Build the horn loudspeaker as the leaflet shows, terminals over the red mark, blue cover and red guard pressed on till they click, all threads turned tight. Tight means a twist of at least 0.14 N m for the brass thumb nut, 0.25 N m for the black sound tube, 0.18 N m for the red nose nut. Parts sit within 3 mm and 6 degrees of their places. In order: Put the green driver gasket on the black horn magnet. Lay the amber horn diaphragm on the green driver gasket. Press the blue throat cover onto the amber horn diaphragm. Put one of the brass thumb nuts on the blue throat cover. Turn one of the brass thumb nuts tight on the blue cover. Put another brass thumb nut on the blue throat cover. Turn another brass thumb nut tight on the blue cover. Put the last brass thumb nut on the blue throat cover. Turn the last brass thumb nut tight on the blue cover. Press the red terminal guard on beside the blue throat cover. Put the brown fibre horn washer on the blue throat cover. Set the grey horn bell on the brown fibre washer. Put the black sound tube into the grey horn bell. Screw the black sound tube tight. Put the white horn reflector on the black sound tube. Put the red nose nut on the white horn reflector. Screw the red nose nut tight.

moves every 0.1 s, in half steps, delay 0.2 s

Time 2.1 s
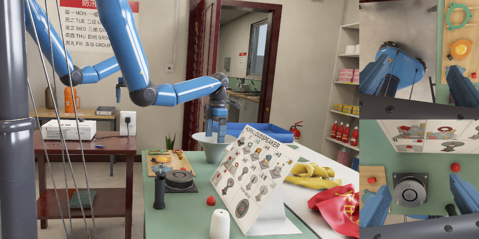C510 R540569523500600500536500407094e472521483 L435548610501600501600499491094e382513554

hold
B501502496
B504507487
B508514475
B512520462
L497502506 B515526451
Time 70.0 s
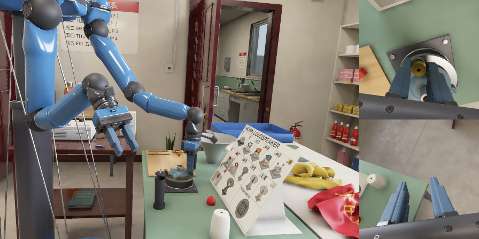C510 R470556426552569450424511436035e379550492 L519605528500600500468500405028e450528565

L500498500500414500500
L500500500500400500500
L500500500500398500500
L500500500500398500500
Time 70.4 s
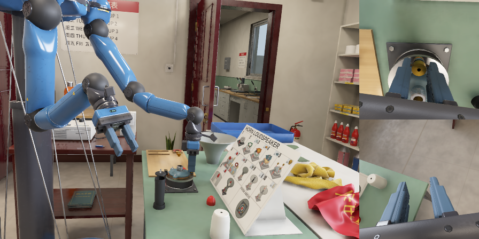C510 R470556426552569450424511436035e379550492 L519605528500600500509500400028e450528565

L500500500500398500500
L500500500500398500500
L498498500500398500500
L498498502500398500500
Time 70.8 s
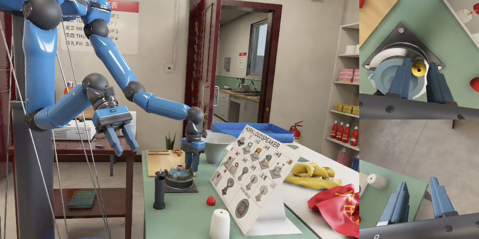C510 R470556426552569450424511436035e379550492 L519605528500600500576500435028e451528565

L500500502500398500500
L500500500500398500500
L500500498500398500500
L500500500500398500500
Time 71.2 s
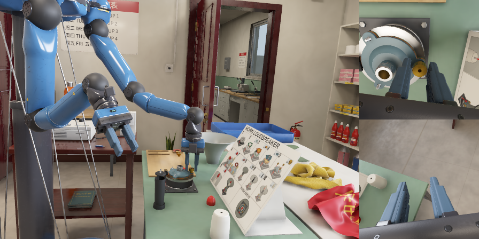C510 R470556426552569450424511436035e379550492 L519605528500600500600500508028e450528566

L500498500500398500500
L500498500500398500500
L500500500498400500500
L500500500498398500500
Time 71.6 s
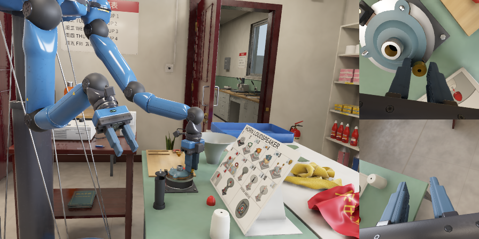C510 R470556426552569450424511436035e379550492 L519605528500600500558500581028e450528565

L500500500500398500500
L500498500500398500500
L500500500500398500500
L498500500500398500500
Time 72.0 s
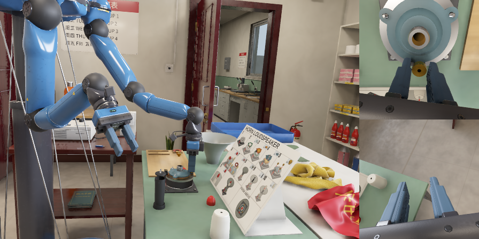C510 R470556426552569450424511436035e379550492 L519605528500600500494500600028e450528566

L500498500500398500500
L500500502500398500500
L500500500500406500500
L500500500500442500500
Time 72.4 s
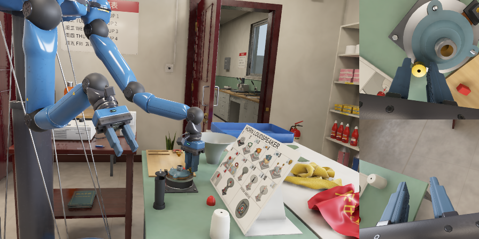C510 R470556426552569450424511436035e379550492 L519605528500600500426500567028e450528565

L500498500500480500500
hold
L500500500500500500482
hold
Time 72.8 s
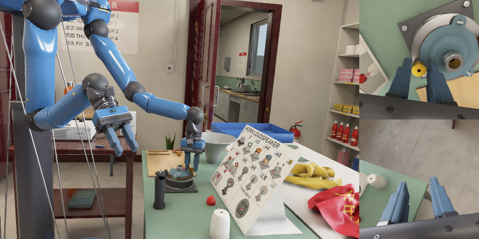C510 R470556426552569450424511436035e379550492 L519605528500600500407500537028e450528565

hold
hold
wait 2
L498498500500508500500
L498498500498544500500
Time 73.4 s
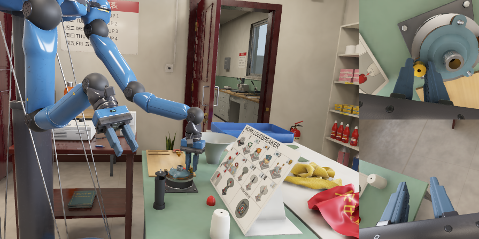C510 R470556426552569450424511436035e379550492 L519605528500600500407500537020e450528565

L498498500500582500500
L500498500500600500500
L500498500500604500500
L500498500500604500500
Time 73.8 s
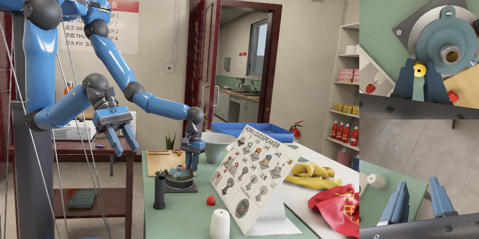C510 R471556426552569450424511436035e379550492 L519605528500600500424500565020e450528566

L498498500500604500500
L498498500500602500500
L498498500500602500500
L498498500500604500500
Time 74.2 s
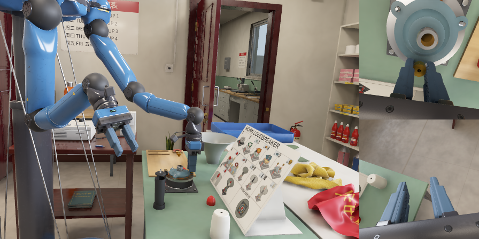C510 R470556426552569450424511436035e379550492 L519605528500600500502500600020e450528566

L498498500500604500500
L498498500500602500500
L498498500500604500500
L498498500500604500500
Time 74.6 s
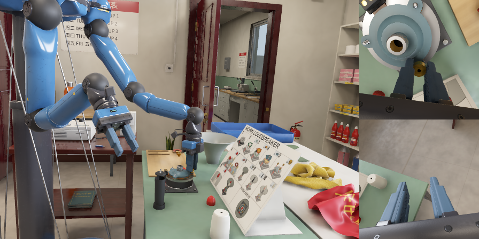C510 R470556426552569450424511436035e379550492 L519605528500600500565500576020e450528566

L498498500500604500500
L498498500500604500500
L498498500500604500500
L498500500500606500500
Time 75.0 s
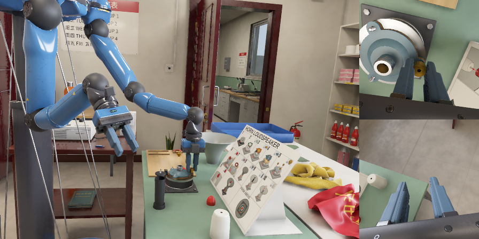C510 R470556426552569450424511436035e379550492 L519605528500600500600500509020e450528566

L498500500502598500500
L498500500502560500500
L500500502500522500500
L500500502
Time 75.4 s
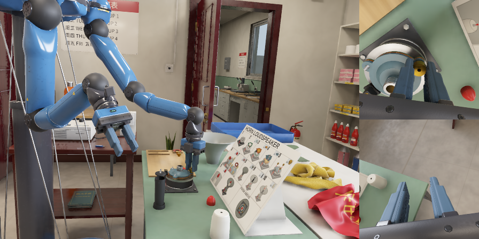C510 R470556426552569450424511436035e379550492 L519605528500600500578500437020e451528565

hold
L500500502500502500512
hold
hold
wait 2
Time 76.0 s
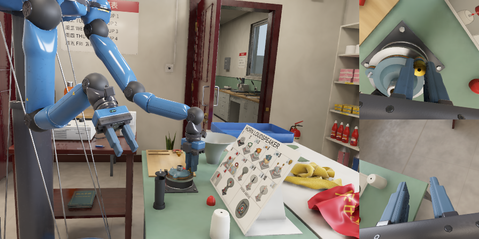C510 R470556425552569450424511436035e378550492 L519605528500600500572500431020e451528565

L500498500
L500494498
L500476500
L499458506500494500500
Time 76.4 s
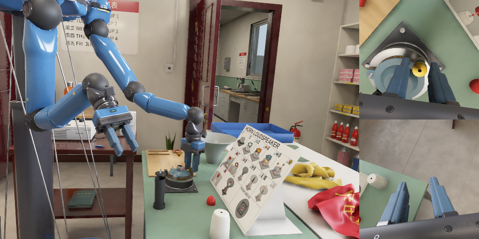C510 R470556426552569450424511436035e379550492 L519605528500600500572500430032e450528565

L493456535500460500503
L487468567500422500500
L486480585500402500500
L485490591500396502500
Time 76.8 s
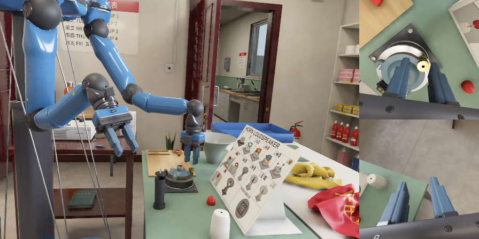C510 R470556425552569450424511436035e379550492 L518597533500600500584500446032e448531568

L487498591500394502500
L487500591500394500500
L485500591502394500500
L485502589502394502500
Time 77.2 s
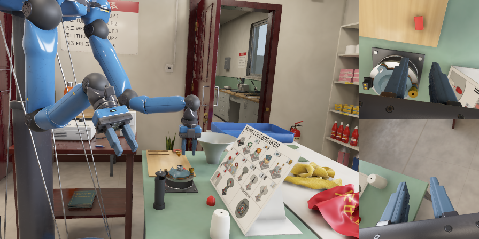C510 R470556426552569450424511436035e379550492 L515595553500600499598500522035e441538578

L485504589500394502500
L485504589500396500500
L485504589502396500500
L485506591502394500500
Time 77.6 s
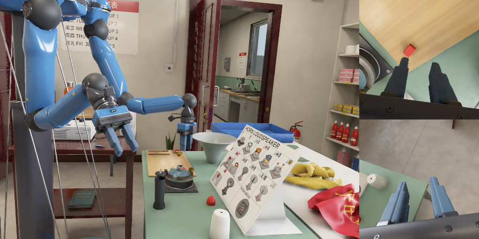C510 R470556426552569450424511436035e379550492 L512595572500600499552501586035e435542587

L485508589500394500500
L485514589500394500500
L487518589502394500500
L485524591502394500500
